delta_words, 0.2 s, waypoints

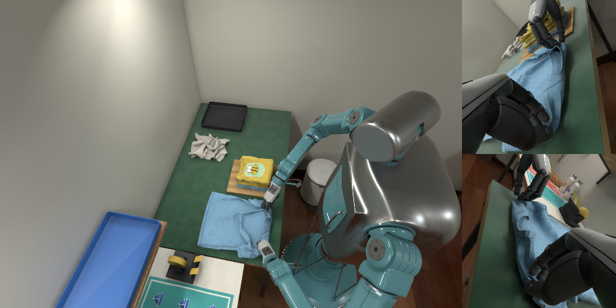R 130 1167 584, -10 99 -10, -69 -14 -71, 8, tips 15 36 124, 21 59 125, 4 59 125. L 87 1165 357, -5 99 13, 39 14 -91, 6, tips 15 -37 124, 21 -58 125, 5 -58 125. Base. Camera 1195, -4 78 62, 100 5 0

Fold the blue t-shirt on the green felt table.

R right 7 up 1 near 2 tipaway 0 open 10t499493501i500505500m500505501 L right 7 up 1 near 1 open 9t500507501i500495500m500497500
